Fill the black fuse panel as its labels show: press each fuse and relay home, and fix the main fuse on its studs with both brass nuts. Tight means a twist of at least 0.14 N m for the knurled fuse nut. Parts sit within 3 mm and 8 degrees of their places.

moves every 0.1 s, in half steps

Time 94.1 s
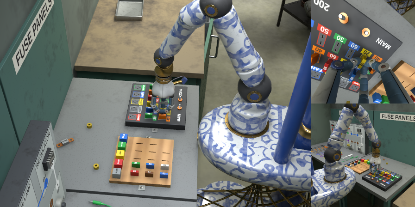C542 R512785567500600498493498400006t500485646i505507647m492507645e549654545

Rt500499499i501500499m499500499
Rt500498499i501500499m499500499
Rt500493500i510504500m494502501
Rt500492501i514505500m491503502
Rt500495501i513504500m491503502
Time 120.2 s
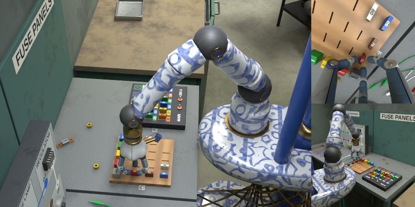C542 R486785491501600499493499400026t500478646i518510646m482511646e542664506

R500518500500500500500t500502500i498499500m502499500
R500516500t500505500i496498500m504497500
R500512500
Rt500505500i496498500m504497500
Rt500505500i496498500m504498500
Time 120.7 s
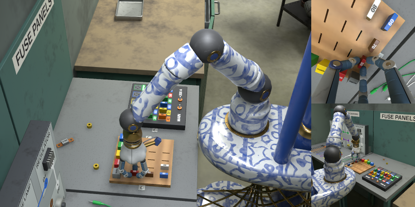C542 R486788491501600499493499400017t500483646i514508646m485508646e540666505

Rt500505500i496498500m504498500
Rt500499500i496497500m504497500
Rt500499500i501500500m505497500
R500498500m505496500
R500490500t500502499i499499499m501499499
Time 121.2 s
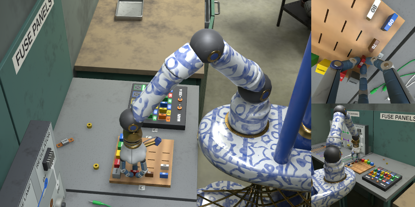C542 R486788491501600499493499400012t500483647i512507647m490506648e540666505

R500476500t500517492i480488488m517489488
R501452504t500530481i465480471m531481470
R501436509t500537472i462477459m538476457
R507440527i465477460m536477458e534468520
R512454548
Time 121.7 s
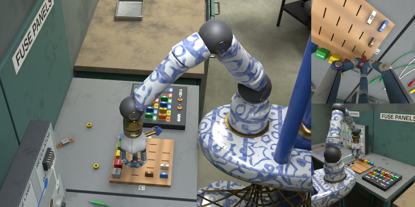C542 R487776493500600499493499400002t500487645i504506644m494505645e546660509

R521474574t500534474
R525488597
R529496607
R529500610
R529500610
